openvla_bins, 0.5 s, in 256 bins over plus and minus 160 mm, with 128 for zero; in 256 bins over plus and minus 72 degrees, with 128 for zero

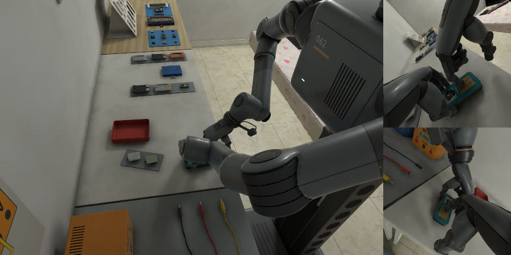R 86 90 973, 3 72 70, -98 14 -11, 47, tips 17 3 123, 27 89 125, 6 44 75, -13 40 67. L 0 122 961, -2 70 72, 21 70 -68, 42, tips 16 -17 124, 26 -75 125, 6 -75 124, -13 -41 60. Base. Camera 783, 2 -71 -70

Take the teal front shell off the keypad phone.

128 127 127 128 128 128 131 128 128 128 128 128 128 128 128 128 128 128 128 129 124 123 128 128 128 73 128 128 128 128 128 128 128 128 128 128 127 127 128 128 128
